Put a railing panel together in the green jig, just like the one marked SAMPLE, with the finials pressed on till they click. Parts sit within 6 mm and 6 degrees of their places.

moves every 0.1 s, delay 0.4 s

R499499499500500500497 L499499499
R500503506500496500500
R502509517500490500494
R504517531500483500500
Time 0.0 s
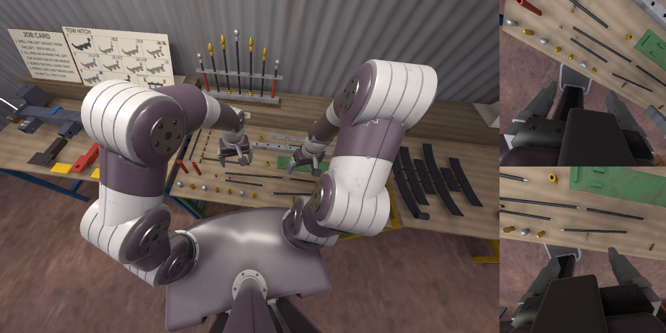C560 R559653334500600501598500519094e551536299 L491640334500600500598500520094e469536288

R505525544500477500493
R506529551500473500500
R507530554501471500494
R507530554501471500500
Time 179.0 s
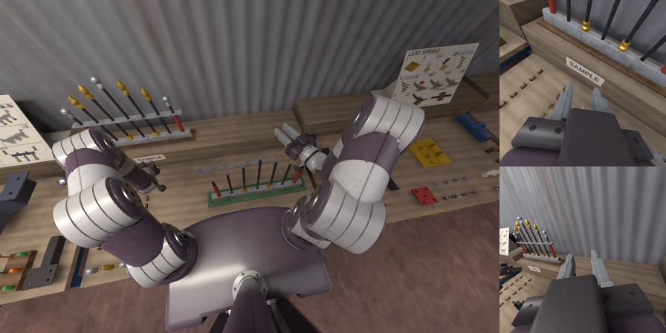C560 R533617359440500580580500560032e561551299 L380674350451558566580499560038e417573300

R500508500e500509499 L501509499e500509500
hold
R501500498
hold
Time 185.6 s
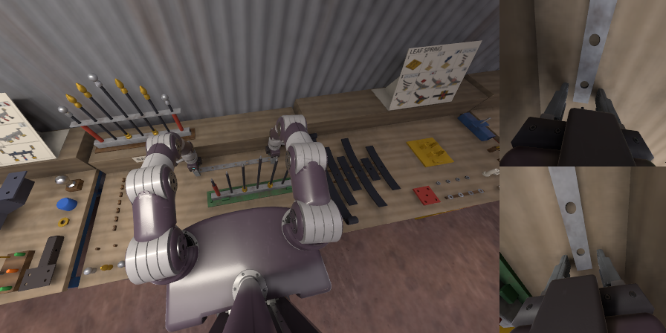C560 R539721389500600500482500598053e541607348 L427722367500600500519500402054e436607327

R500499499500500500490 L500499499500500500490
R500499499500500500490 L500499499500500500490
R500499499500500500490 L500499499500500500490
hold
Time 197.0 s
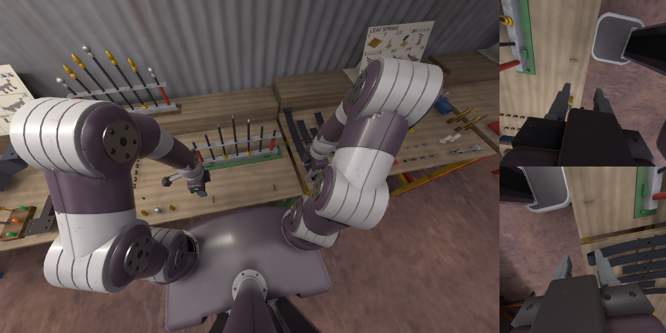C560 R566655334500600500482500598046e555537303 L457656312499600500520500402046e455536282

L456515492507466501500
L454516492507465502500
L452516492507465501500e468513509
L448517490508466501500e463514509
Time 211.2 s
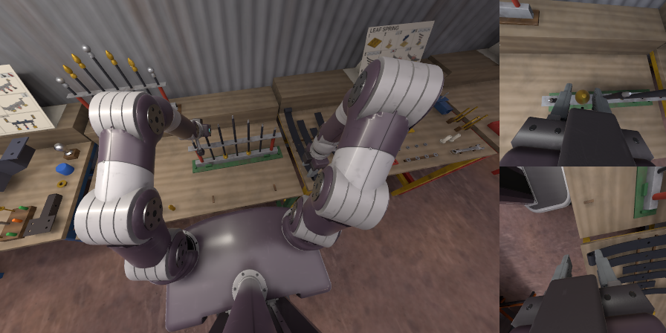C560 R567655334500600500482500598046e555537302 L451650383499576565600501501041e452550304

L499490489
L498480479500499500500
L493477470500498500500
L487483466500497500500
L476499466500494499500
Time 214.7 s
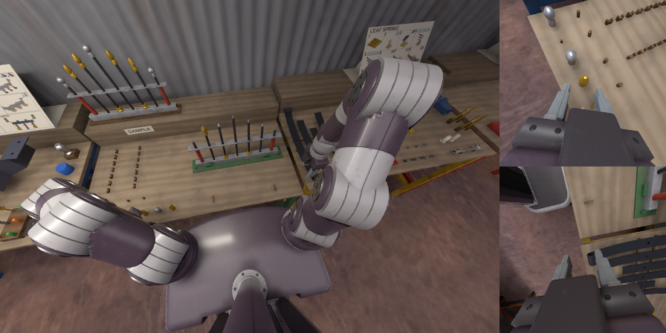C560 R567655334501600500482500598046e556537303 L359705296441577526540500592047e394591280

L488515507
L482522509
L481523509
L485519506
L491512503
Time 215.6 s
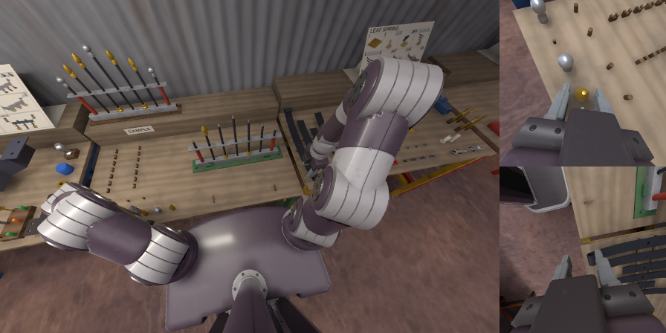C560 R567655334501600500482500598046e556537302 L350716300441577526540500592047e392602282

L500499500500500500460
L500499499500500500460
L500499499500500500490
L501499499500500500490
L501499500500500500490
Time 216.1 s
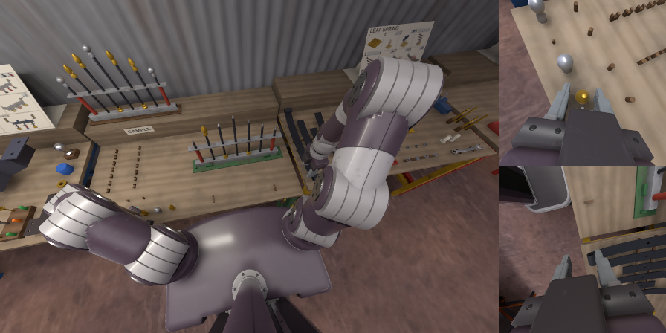C560 R567655334501600500482500598046e556537303 L349717300441577526540500592042e391604282

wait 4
L500493499
L500486499
L501477500
L504470502
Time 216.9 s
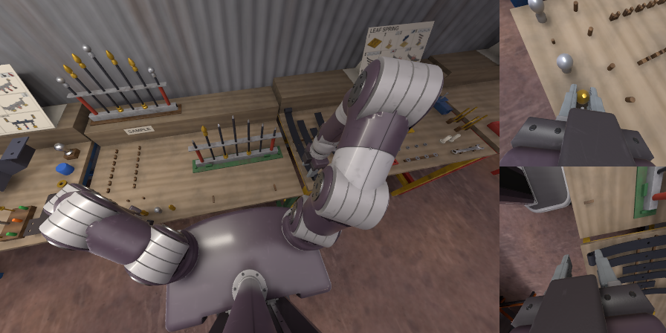C560 R567655334501600500482500598046e556537303 L349717301441577526540500592024e391604282

L516464509501504500500
L530462517501508500500
L541462525501511500500
L548464529501513499500
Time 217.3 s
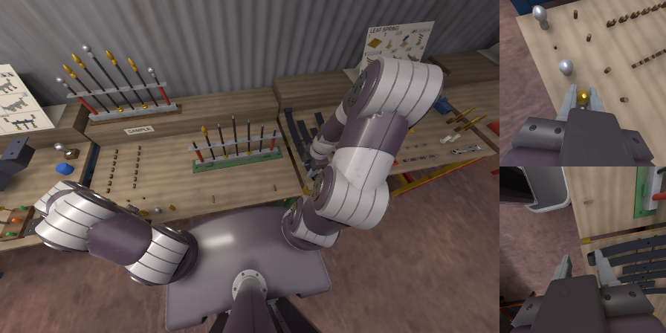C560 R567655334501600500482500598046e556537303 L350710301441577526540500592024e392599282

L551465531501515499500
L551465531500517500500
L551466531500517500500
L552466532501518499500
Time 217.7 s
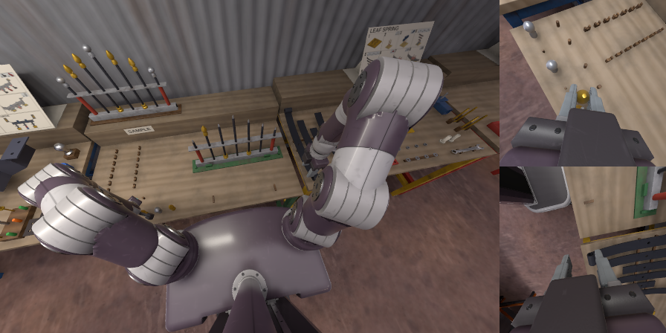C560 R567655334501600500482500598046e556537303 L363695308445577533550499586024e398583285

L552465533501519499500
L551466533500519499500
L551466534500519499500
L551467535501518499500
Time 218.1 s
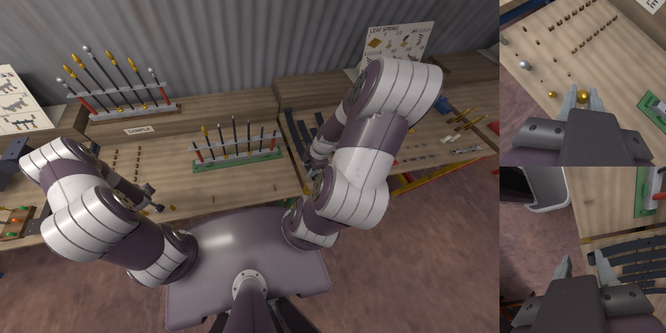C560 R567655334501600500482500598046e556537302 L384680321454577544569499573024e412569291

L551467536501517498500
L551467537501515497500
L550467537501514496500
L550467537501514496500
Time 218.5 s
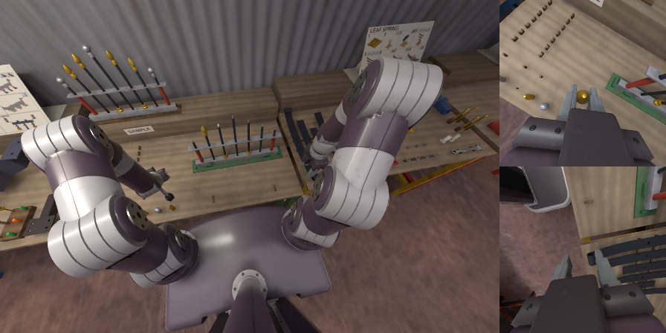C560 R567655334501600500482500598046e556537302 L405666335467577555585499552024e428555292

L549467537501513498500
L548468538501511500500
L548468539501510501500
L548468538501509502500
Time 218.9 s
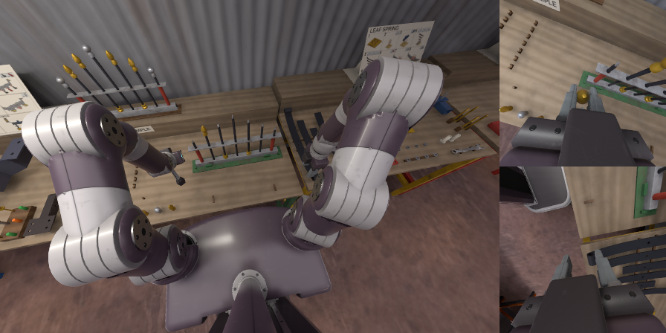C560 R567655334501600500482500598046e555537302 L426653351482578560594495534024e441545290

L546470536501507502500
L543472534501506502500
L540476533502505502500
L538481531502504502500
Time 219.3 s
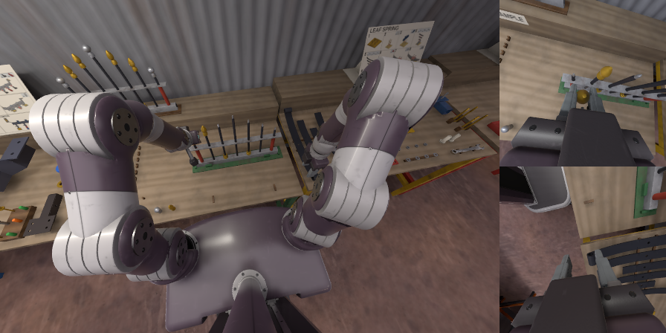C560 R567655334501600500482500598046e555537302 L445640367490577563598496520024e450540289

L530492523
L517505512501502500500
L506509505
hold
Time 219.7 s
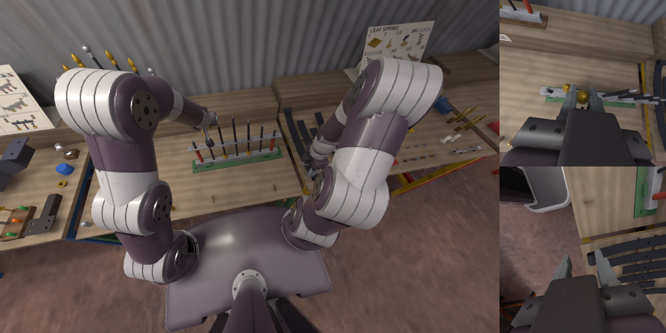C560 R567655334501600500482500598046e555537302 L462631380492577564599500513024e458536295

hold
hold
hold
hold
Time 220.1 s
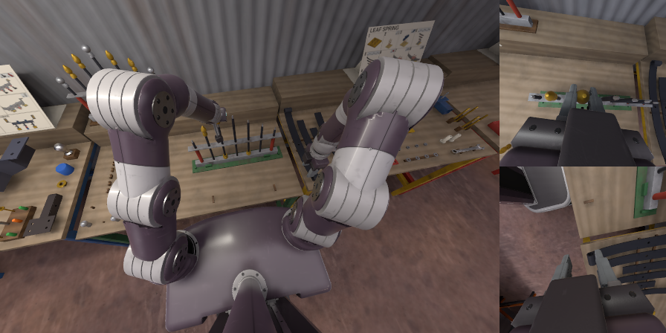C560 R566655334500600500482500598046e555537302 L468633386493576564599501510024e462540300

hold
L498499498
hold
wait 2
L499500499
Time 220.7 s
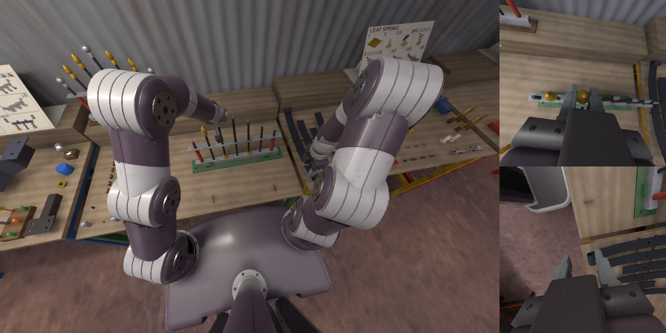C560 R567655334500600500482500598046e555537302 L468633386493576565599500510024e462540300

L499502500
L499504500
L499504500
L499504499
L500505498
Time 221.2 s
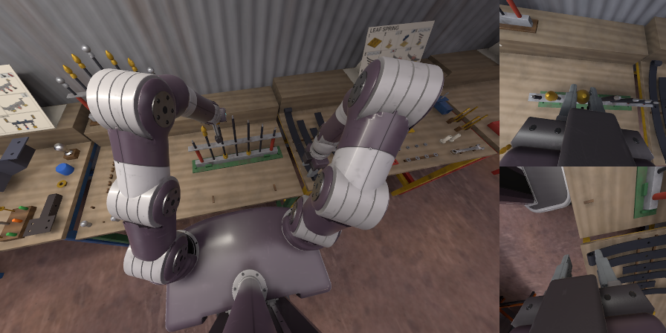C560 R567655334500600500482500598046e555537302 L468633386493576565599501510024e462540300

L500505498
L499504498
L499504498
L499505499
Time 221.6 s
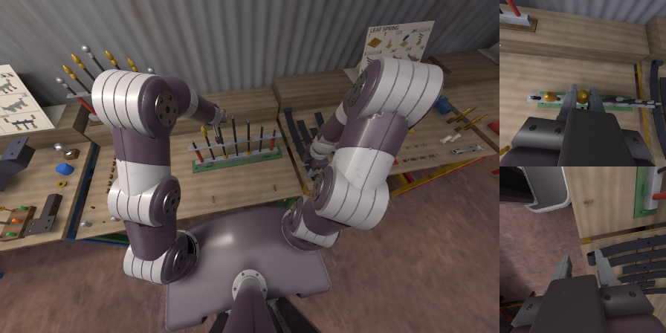C560 R567655334500600500482500598046e555537302 L468635386493576565599500510024e462541301

L499505499
L499504498
L500504498
L500504498
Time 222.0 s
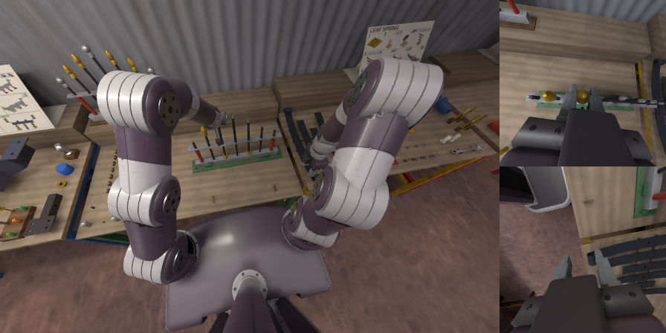C560 R567655334500600500482500598046e555537302 L468637386493576565599500510024e462542303

L499507498
L499509499
L499511498
L499513498
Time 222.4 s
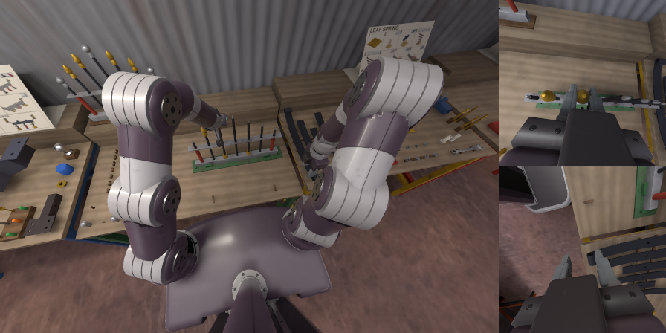C560 R567655334500600500482500598046e555537302 L468639386493576565599500510024e463543304

L499515498
L499500500499500500500
L498499500498500500500
L498499502
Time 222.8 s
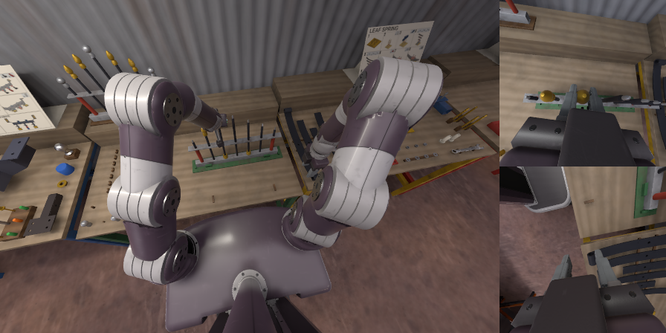C560 R566655335500600500482500598046e555537303 L468640387493575566599500510024e463544305

hold
hold
hold
hold
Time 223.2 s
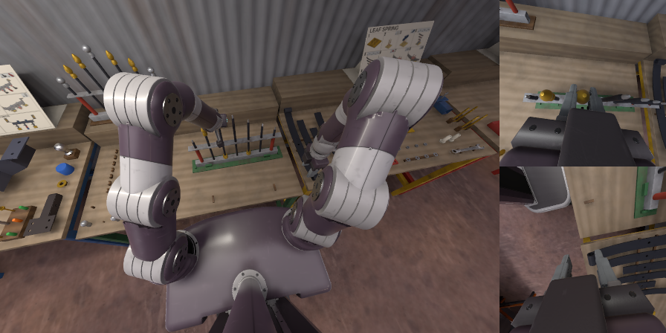C560 R566655334500600500482500598046e555537302 L468640386493575566599500510024e463543304

L499500498499500500517
hold
hold
hold
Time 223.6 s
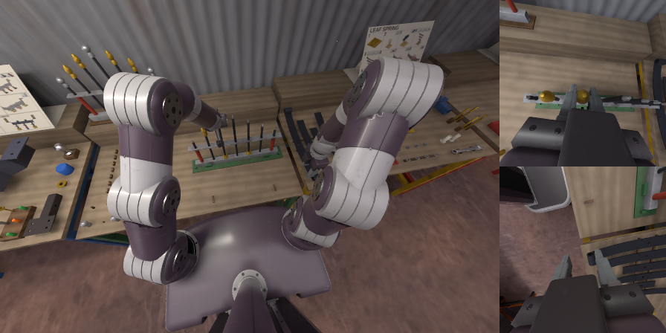C560 R567655334500600500482500598046e555537302 L468640386493575566599500510024e463543304

hold
hold
L500489490
L500480482500501500500
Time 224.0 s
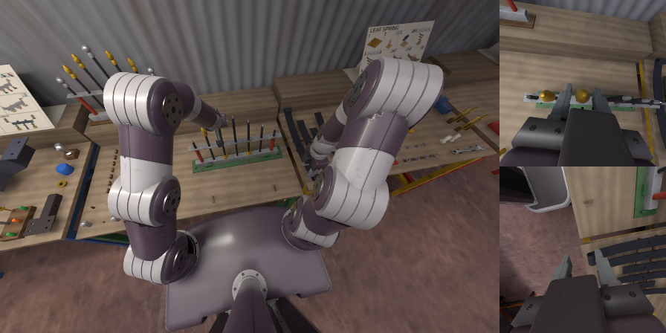C560 R567655334500600500482500598046e555537302 L468640386493576565599500510041e463543304

L497478477
L490485476500499500500
L475500476499496500500
L460516476499493500503
L450527476499491499500
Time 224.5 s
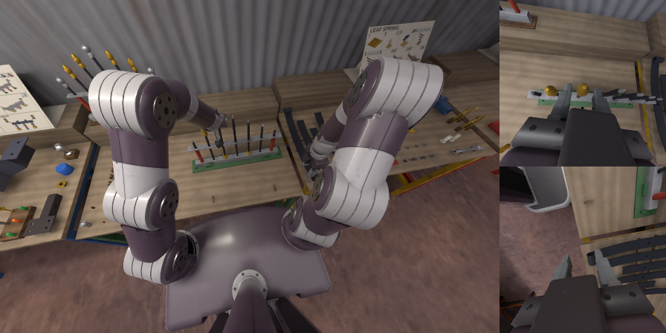C560 R567655334500600500482500598046e555537302 L468635381493576565600500509041e462540300

L447530476500489499500
L446530475500488499500
L446529473500488499500
L446529471500488499500
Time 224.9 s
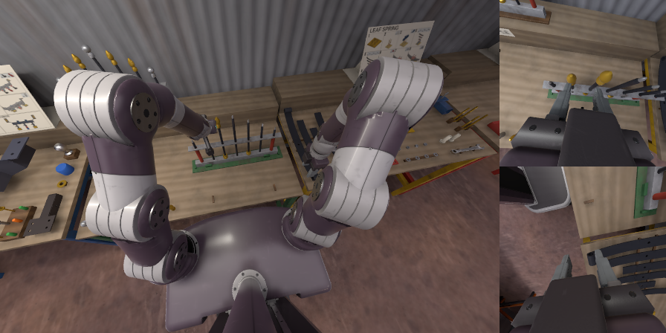C560 R566655334500600500482500598046e555537302 L456637372489576564599500516044e458536294

L446528470500488499500
L446527470500487498500
L446526469500487498503
L446525468500486499500
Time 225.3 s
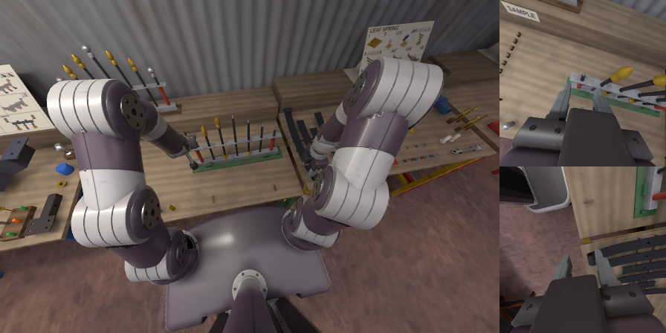C560 R567655334500600500482500598046e555537302 L434650362481577562595498531044e449541298

L446525468501486499500
L446525468500486501500
L445525467499485502500
L445524466499485503500e461523495
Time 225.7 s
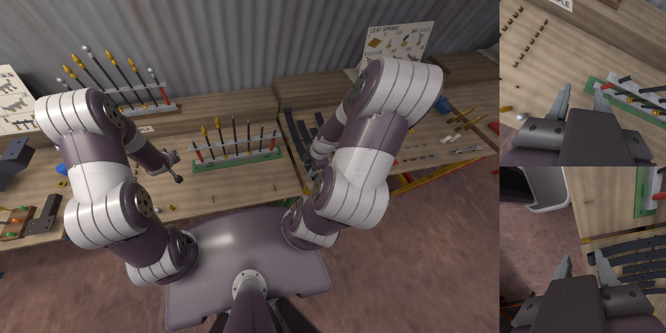C560 R567655334500600500482500598046e556537302 L412661349474578557588494548047e435548301

L446523466499486503500e461524492
L446523465498486503500e463524490
L446523466498486503503
L446523466498486502500
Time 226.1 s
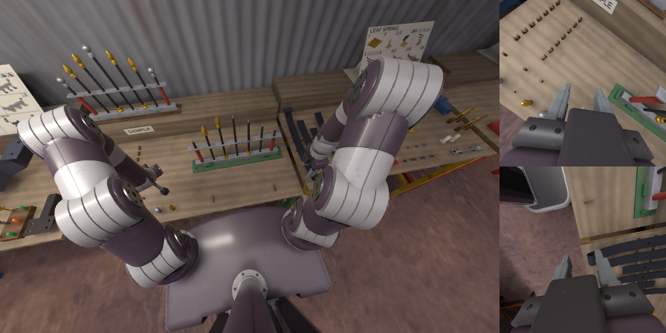C560 R567655334500600500482500598046e556537302 L390672337463578551577494564047e419557300

L447522465499485502500
L447521465499485502500
L446521465499485501500
L446520466500486501500
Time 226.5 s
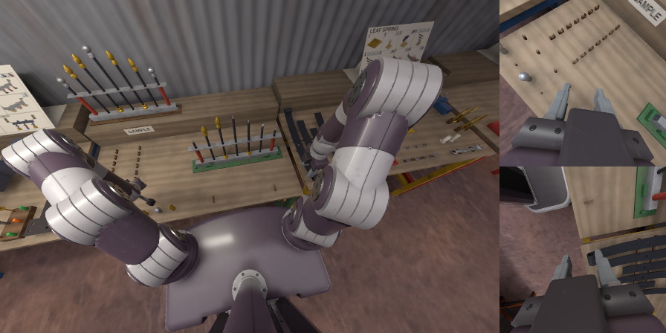C560 R567655334500600500482500598046e556537303 L368683323452577541563498577050e403568296

L447519466500487501500
L446518466500488501500
L446516466500488501503
L447514467499489501500
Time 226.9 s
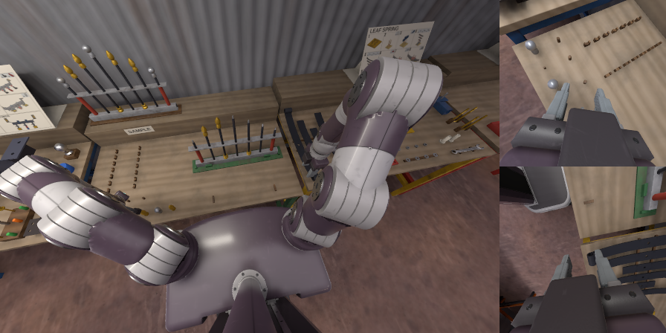C560 R567655334500600500482500598046e556537303 L345693309444577530546499589050e390579287

L450512469499491501500
L460507476499493501500
L473502483499495501500
L486499491
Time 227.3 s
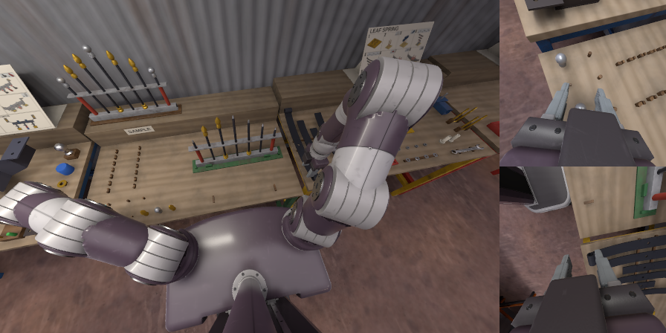C560 R567655334500600500482500598046e556537303 L323701296440577521531498595053e382590277

L495498497500498501500
L499498499500499501500
hold
L500500500
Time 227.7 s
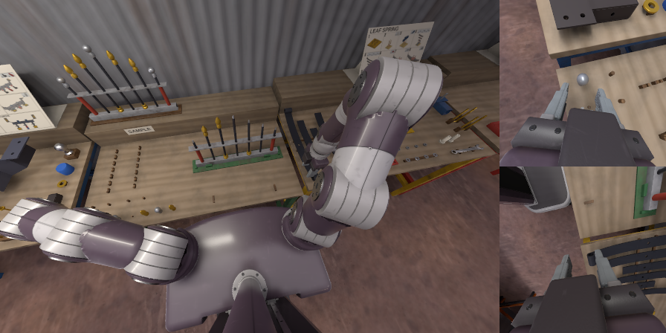C560 R567655334501600500482500598046e556537303 L308705287438577514522500597053e378599271

L495507502
L490515505
L485521506
L482522505
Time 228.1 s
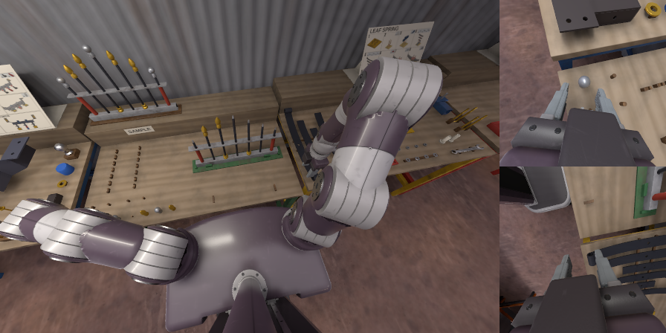C560 R567655334501600500482500598046e556537303 L307705287437577514522500598053e377600271

L485518504
L491511502
L497504501
L499500500
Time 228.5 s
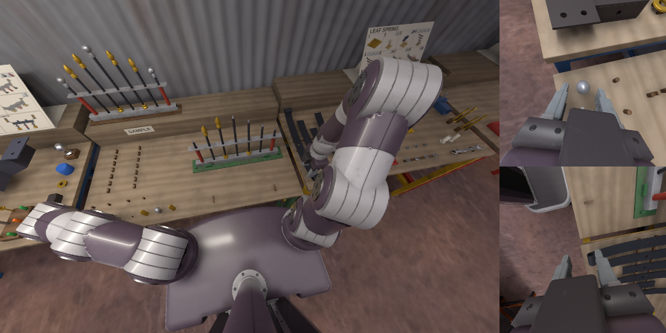C560 R567655334501600500482500598046e556537303 L302712289438577514521500598053e377608271

hold
L501499500500500500460
L501499500500500500460
L501499500500500500462
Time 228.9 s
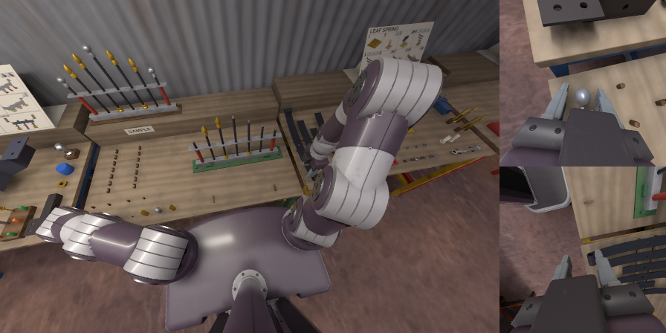C560 R567655334501600500482500598046e556537303 L298717290437577514522500598053e377618271

hold
hold
hold
hold
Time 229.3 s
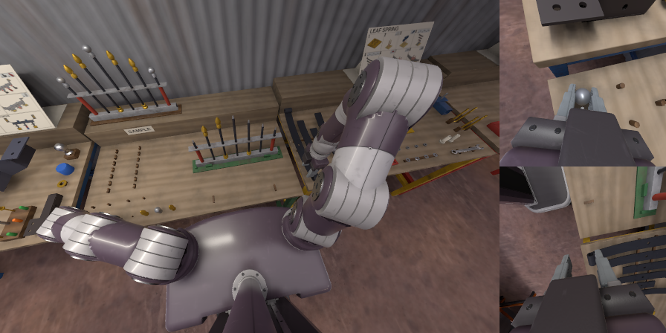C560 R567655334501600500482500598046e556537303 L298717290438577514522500598028e377619271

hold
L503498500
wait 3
L502493499
L502487499
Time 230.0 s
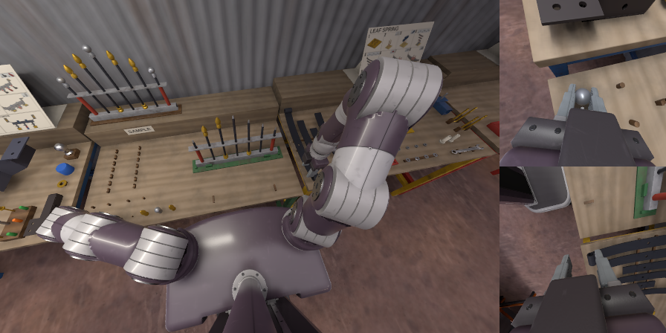C560 R567655334501600500482500598046e556537303 L298717290437577514521500598028e377618272

L502478500
L504471501
L514467508500502500500
L526468517500505500500
L538471526500507500500
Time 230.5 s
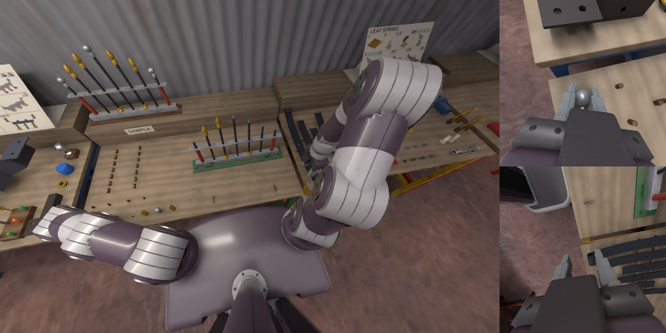C560 R567655334501600500482500598046e557537303 L299715290437577514521500598028e378616272

L546474532501509500500
L550476534501510500500
L551477534501511499500
L551476535500511499500
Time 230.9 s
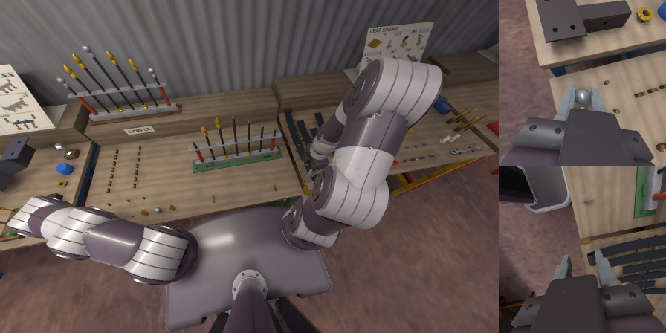C560 R567655334501600500482500598046e556537303 L304703293438577516525500597028e378600274

L551476535500512500500
L552476535501513500500
L552477535501513499500
L551477535500513499500
